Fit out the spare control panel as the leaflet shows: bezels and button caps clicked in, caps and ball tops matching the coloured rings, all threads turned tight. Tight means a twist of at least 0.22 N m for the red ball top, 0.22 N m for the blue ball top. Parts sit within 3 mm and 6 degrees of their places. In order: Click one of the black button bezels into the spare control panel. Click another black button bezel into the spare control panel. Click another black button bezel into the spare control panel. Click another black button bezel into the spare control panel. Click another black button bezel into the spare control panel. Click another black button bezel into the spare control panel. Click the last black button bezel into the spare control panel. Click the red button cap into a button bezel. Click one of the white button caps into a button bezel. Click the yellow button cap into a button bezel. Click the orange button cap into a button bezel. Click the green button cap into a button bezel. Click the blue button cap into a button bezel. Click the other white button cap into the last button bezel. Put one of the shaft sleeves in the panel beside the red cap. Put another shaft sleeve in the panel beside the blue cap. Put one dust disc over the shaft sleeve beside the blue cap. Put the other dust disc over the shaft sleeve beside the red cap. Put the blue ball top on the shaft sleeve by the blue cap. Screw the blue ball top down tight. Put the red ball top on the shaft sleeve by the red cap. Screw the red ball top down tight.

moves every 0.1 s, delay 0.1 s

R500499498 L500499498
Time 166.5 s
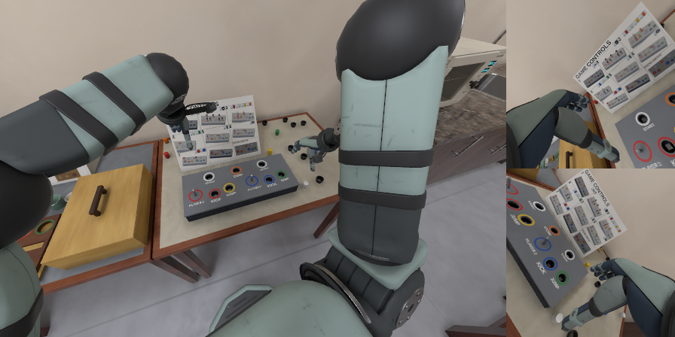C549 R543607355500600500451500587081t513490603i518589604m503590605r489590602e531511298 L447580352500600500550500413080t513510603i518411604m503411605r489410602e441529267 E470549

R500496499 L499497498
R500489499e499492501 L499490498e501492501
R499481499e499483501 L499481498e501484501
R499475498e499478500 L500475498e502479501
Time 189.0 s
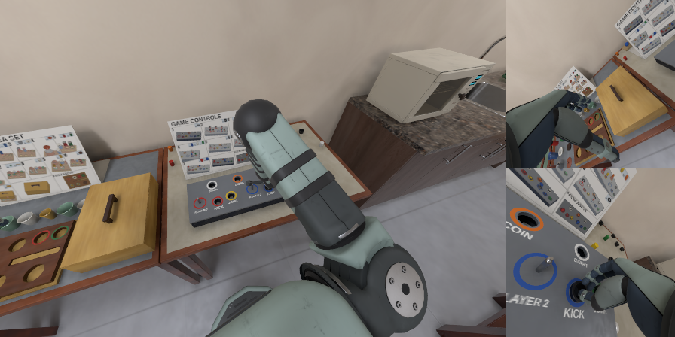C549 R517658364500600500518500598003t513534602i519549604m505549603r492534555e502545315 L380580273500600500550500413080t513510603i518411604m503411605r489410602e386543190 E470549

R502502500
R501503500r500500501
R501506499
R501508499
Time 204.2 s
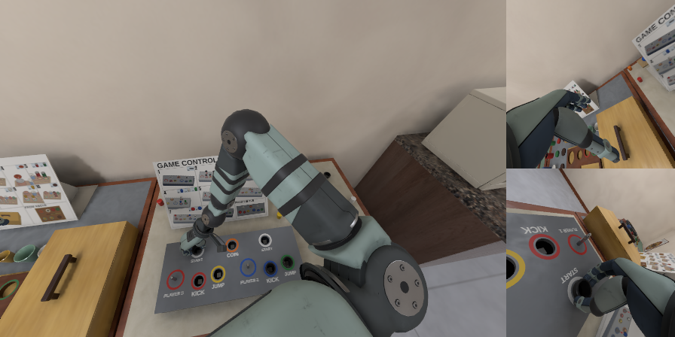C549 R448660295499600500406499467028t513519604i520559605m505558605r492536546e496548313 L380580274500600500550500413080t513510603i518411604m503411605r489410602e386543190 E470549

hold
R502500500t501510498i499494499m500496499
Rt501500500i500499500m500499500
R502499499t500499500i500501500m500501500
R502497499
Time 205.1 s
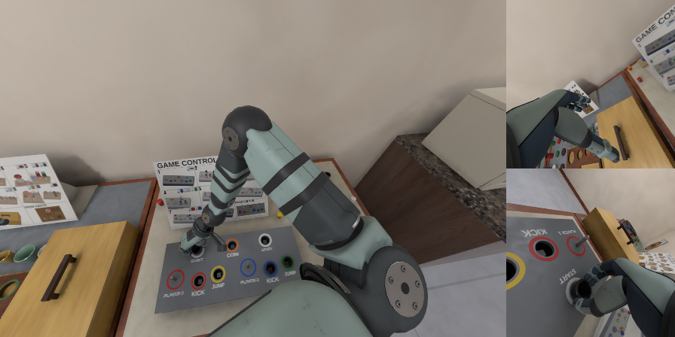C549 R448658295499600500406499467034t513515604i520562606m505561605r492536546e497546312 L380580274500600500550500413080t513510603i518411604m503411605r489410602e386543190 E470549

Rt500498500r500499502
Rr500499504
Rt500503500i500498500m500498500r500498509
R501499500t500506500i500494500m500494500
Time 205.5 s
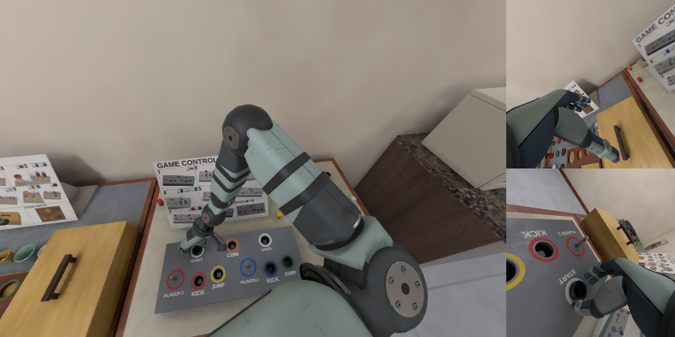C549 R448658295499600500406499467038t513513604i520565605m505564605r492534551e497546312 L380580274500600500550500413080t513510603i518411604m503411605r489410602e386543190 E470549

R501498500t500509500i500491500m500491500
Rt500511500i500494500m500495500
R501499499t500504500i500494500m500495500
R501500499t500504500i500495500m500496500
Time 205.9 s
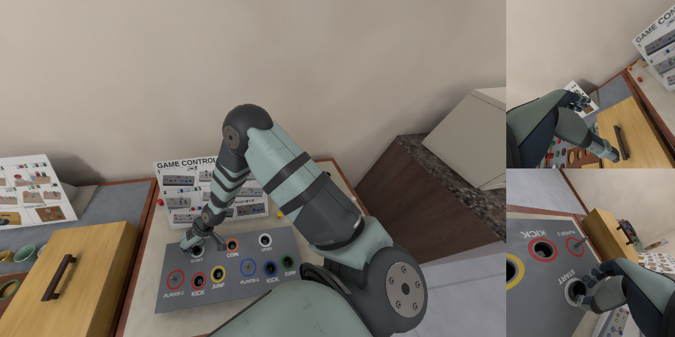C549 R448657295499600500406499467022t513523605i520557606m505557605r492534556e497545312 L380580274500600500550500413080t513510603i518411604m503411605r489410602e386543190 E470549

Rt500503499i499497499m500498499
R501500500t501517495i499491497m500492497r500500498
R501500500t500501500i500499500m500499500r500500499
Rt500506498i500497499m500497499
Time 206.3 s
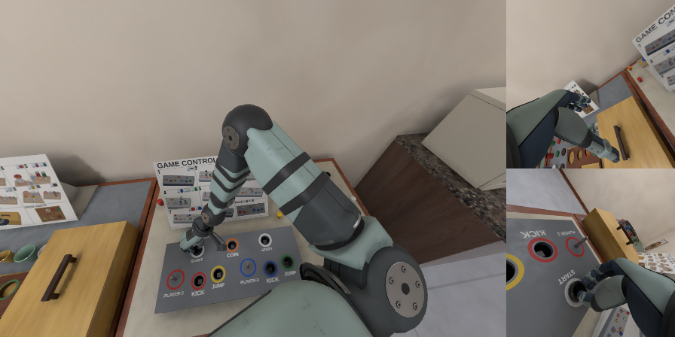C549 R448657295499600500406499467006t513532602i519550604m505551604r492534555e497545312 L380580274500600500550500413080t513510603i518411604m503411605r489410602e386543190 E470549

R502501499t501513495i499493498m500493498r500501498
Rt499495501i500502501m500502501r500500501
hold
R501501500
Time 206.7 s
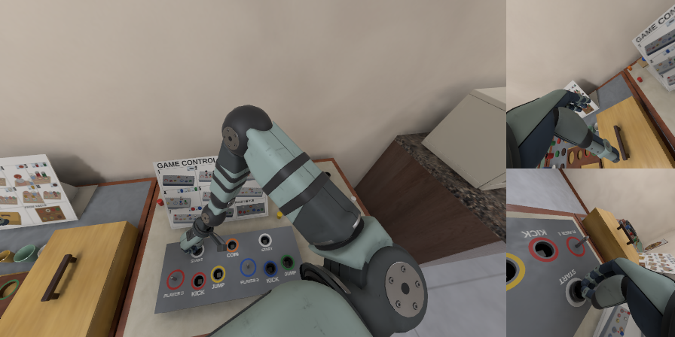C549 R448658295499600500406499467007t513531603i520550605m505551604r492534555e497546312 L380580274500600500550500413080t513510603i518411604m503411605r489410602e386543190 E470549

R501502500t500495502
R501506500
R501508499
R502508500
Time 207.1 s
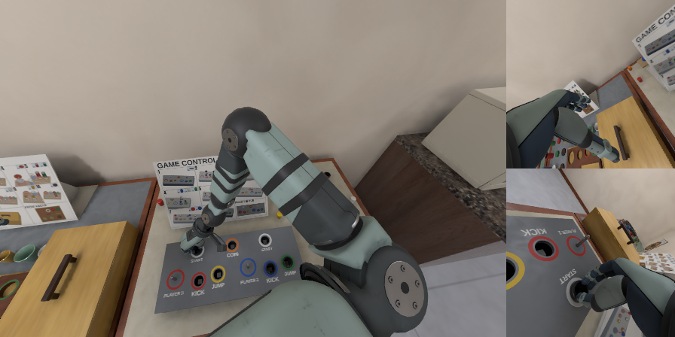C549 R448659295499600500406499467014t512525605i520551605m505553605r492534555e497547313 L380580274500600500550501413080t513510603i518411604m503411605r489410602e386543190 E470549

Ri500501500
hold
hold
hold
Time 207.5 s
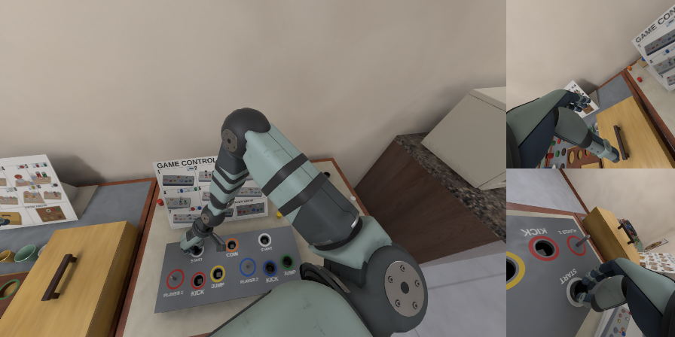C549 R447659296499600500406499467014t512525605i520552605m505553605r492534555e496547313 L380580274500600500550501413080t513510603i518411604m503411605r489410602e386543190 E470549

Ri501501500
R502506500t501499500i501504500m500502500
R503499500t501495500i501508500m500505500
R504489502500501500500t500490499i500512500m500509500
R510473510500505501500t500486500i499511500m500511500
R518460520500509501500t500488500i499509500m500511500
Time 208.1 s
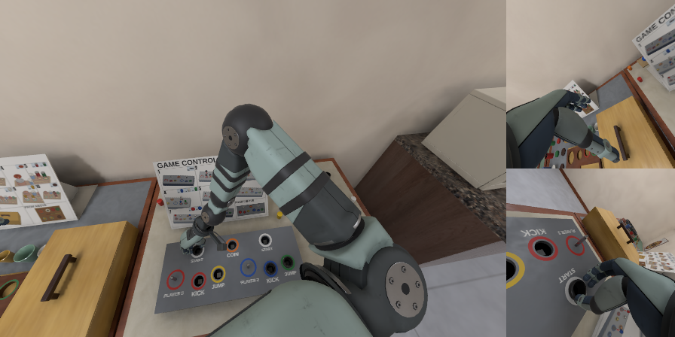C549 R450654297500600500405500470032t513517604i520563605m505561605r492534555e500542312 L380580274500600500550500413080t513510603i518411604m503411605r489410602e387542190 E470549

R524458526500511500500t500493500
R526460529500511500500
R527463531500511500500
R526464532500511500500
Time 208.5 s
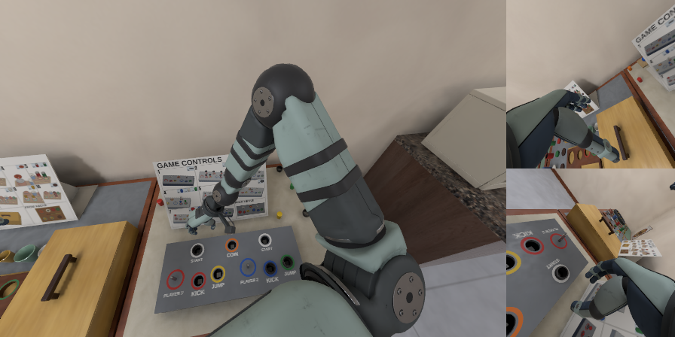C549 R458639308499600500401499483045t513511604i520568605m505568605r492534555e510530311 L380580274500600501550501413080t513510603i518411604m503411605r489410602e386542190 E470549

R527466533500510500500
R528467533500510500500
R529468534500511500500
R530470535500511500500
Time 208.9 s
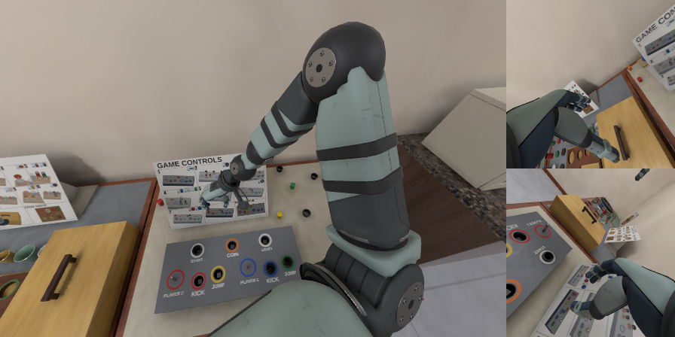C549 R471623324499600500400499501045t513511604i520568605m505568605r492534555e531517307 L380580274500600500550500413080t513510603i518411604m503411605r489410602e386543190 E470549

R530472536500511500500
R530473537500511500500
R531475538500511500500
R532477538500511499500
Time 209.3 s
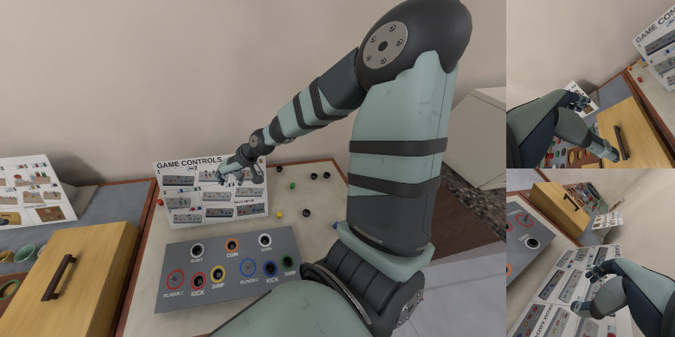C549 R483612340499600500401499517045t513511604i520568605m505568605r492534555e544513304 L380580274500600500550500413080t513510603i518411604m503411605r489410602e386543190 E470549

R533480538500510499500
R533482539500510500500
R534486541500511500500
R534489541500511500500
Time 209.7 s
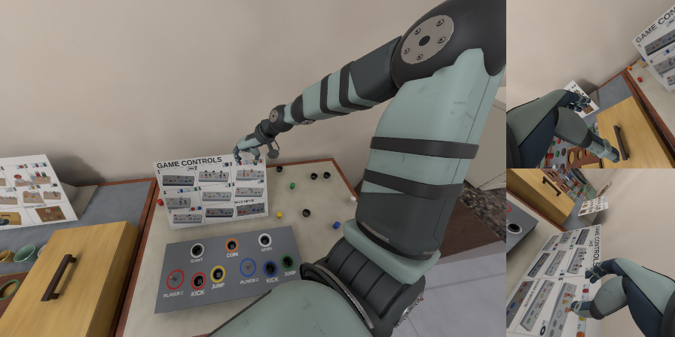C549 R497604357499600500405499532045t513511604i520568605m505568605r492534555e552513303 L380580274500600500550501413080t513510603i518411604m503411605r489410602e386543190 E470549

R535495541500511500500
R535500541500511500500
R535506541500511500500
R534512540501511500500
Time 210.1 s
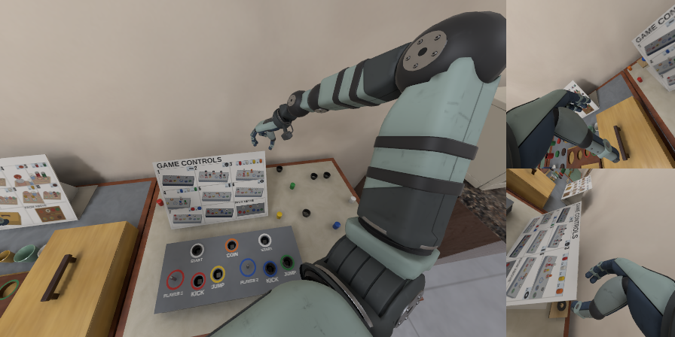C549 R512604374499600499412500547045t513511604i520568605m505568605r492534555e558519309 L380580274500600500550501413080t513510603i518411604m503411605r489410602e386543190 E470549

R532519538501511500500
R530526535500511499500
R528533531500511499500
R524538528501511500500
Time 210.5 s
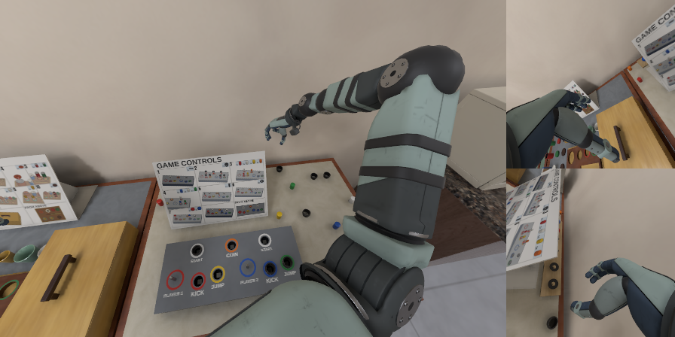C549 R523613388500600499419501559045t513511604i520568605m505568605r492534555e559526315 L380580274500600500550501413080t513510603i518411604m503411605r489410602e386543189 E470549

R521542523501511500500
R518545519501511500500
R514548516501511500500
R512550512501511500500
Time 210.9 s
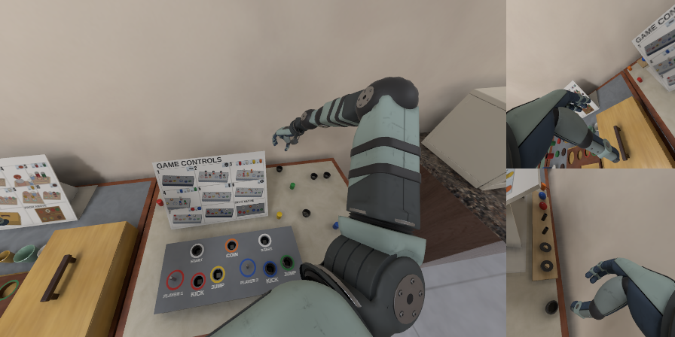C549 R532634398500600500431500572045t513511604i520568605m505568605r492534555e560543326 L380580273500600500550501413080t513510603i518411604m503411605r489410602e386543189 E470549

R509552509500511500500
R507552507500511500500
R505550504501510500500
R504547502501510500500
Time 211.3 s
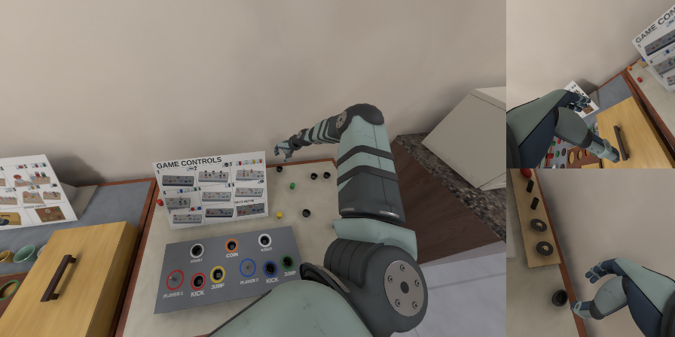C549 R536654402500600500442501581045t513511604i520568605m505568605r492534555e559555331 L380580273500600500550501413080t513510603i518411604m503411605r489410602e386543189 E470549

R502537500501508500500
R500528499501506500500
R500513499
R500504499
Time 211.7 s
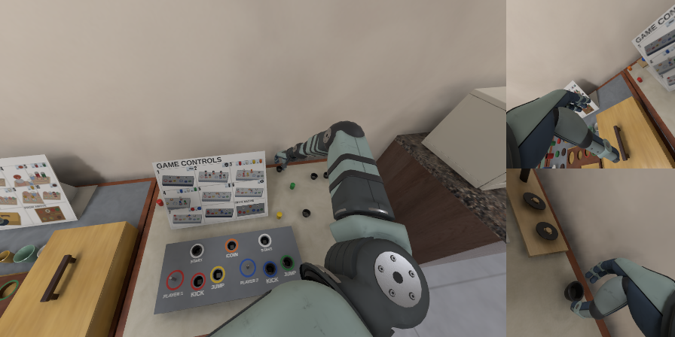C549 R536669402500600500451500587045t513511604i520568605m505568605r492534555e556569334 L380580273500600500550500413080t513510603i518411604m503411605r489410602e386543189 E470549

R500499499
hold
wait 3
R500498499
hold
